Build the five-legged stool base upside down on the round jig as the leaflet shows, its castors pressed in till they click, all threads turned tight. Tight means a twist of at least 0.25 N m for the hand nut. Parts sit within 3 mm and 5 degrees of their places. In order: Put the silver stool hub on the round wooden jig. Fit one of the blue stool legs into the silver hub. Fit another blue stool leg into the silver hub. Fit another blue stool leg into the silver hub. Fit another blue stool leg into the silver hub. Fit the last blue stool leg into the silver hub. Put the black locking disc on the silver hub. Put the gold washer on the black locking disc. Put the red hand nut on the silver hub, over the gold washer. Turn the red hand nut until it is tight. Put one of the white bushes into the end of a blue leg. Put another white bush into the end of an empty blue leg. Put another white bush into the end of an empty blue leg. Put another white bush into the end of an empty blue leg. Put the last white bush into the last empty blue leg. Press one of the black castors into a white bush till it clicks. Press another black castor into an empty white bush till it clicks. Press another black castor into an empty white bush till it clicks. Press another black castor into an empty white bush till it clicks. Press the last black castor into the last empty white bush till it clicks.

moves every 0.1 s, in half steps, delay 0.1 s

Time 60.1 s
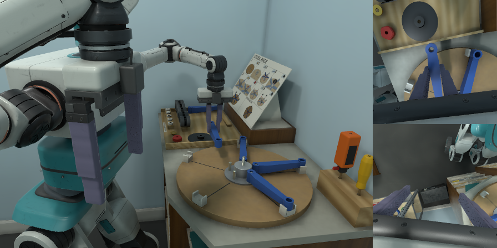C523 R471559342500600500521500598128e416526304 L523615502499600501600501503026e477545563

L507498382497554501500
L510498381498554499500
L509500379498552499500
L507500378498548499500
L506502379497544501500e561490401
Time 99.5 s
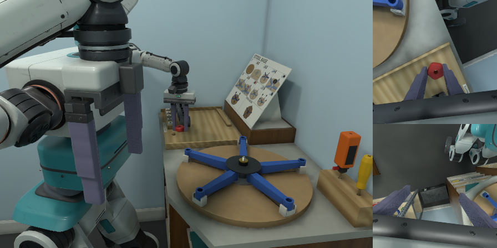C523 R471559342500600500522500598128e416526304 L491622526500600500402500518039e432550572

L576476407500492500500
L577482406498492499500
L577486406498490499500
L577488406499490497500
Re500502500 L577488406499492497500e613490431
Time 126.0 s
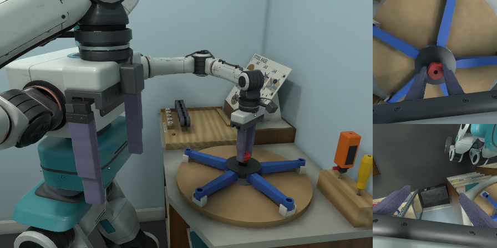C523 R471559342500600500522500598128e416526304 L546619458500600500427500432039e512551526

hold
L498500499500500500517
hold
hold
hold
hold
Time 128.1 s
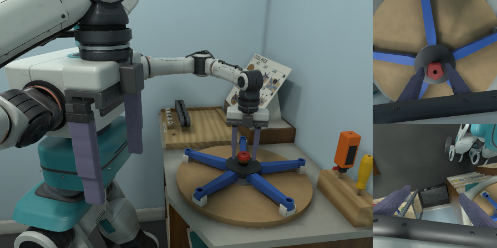C523 R471559342500600500521500598128e416526304 L545619458501600500600500493056e512551525

L499500502500386500500
L497500501499386502500e501500498
L498500499499388502500
L500500500500388500500
L500500500500388500500e501498498
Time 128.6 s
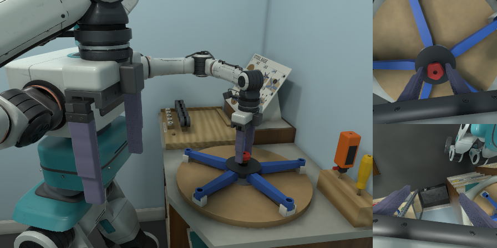C523 R471559342500600500521500598128e416526304 L545618458500600500552500585056e512552525

L500498500500388500500
L500498500500386500500
Re500502500 L498500499500386500500e500498500
L498500499500388500500
L498500499500388500500
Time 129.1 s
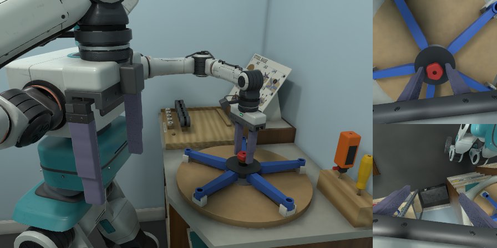C523 R471559342500600500521500598128e416526304 L545618458500600500448500586056e512552525

L500500500500388500500e500500500
L500500500500388500500
L500500500498390499500
L500500500498426499500
Re499500502 L500500500500472500500e500494500
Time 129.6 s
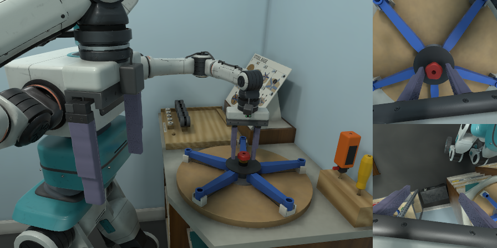C523 R471559342500600500522500598128e416526304 L545618458500600500400500500056e512552525

hold
L501498498500500500500
L500500500500500500460
L500500500500500500460
L500500500500500500460
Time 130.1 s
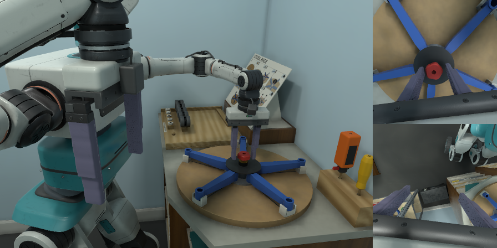C523 R471559342500600500521500598128e416526304 L545618458500600500400500493054e512552525

L500500500500500500460
L500500500500504500490
L500500500500540500490
L501500503500586500490
L502500501500608500500
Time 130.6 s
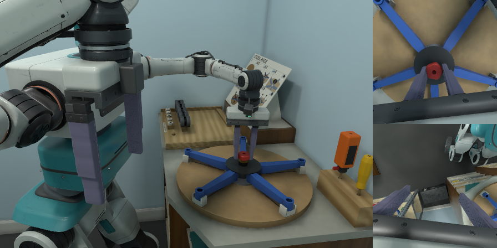C523 R471559342500600500521500598128e416526304 L545618458500600500401500516039e512552525

L502500501500612500500e501496498
L503500502500614500500
L504500500500614500500
L504500500500612500500e500498500
L504500498500612500500
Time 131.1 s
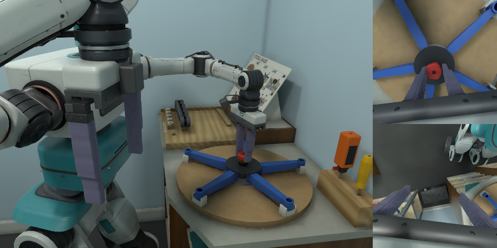C523 R471559342500600500521500598128e416526304 L545618459500600500468500595039e512552525

L504500498500614500500
L505500496498614499500e502496497
L505500496500614500500
L503500495500614500500
L503500495500612500500
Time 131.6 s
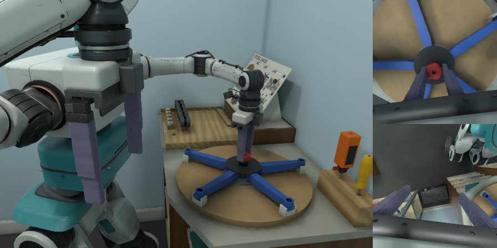C523 R471559342500600500521500598128e416526304 L546618459500600500569500572039e512551525

L501500494500612500500e502494497
L501500494500614500500
L499500493500614500500
L499500493500614500500
L497500494500614500500e502496497
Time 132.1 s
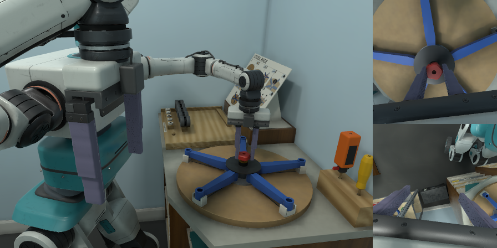C523 R471559342500600500521500598128e416526304 L546618458500600500596500472039e512552525

L497500494500614500500
L496500495500614500500
L496500495500614500500
L495500497500614500500e501496498
L495500497500614500500
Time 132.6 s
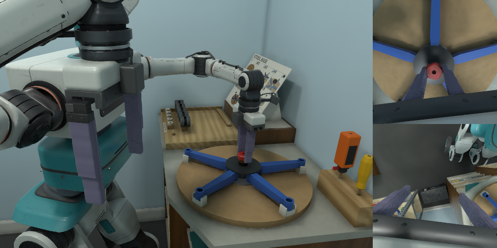C523 R471559342500600500521500598128e416526304 L546618458500600500520500402039e512552525

L495500497500614500500
L496500500500614500500
L496500500500610500500e501498498
L497500501500574500500
L497500501500528500500
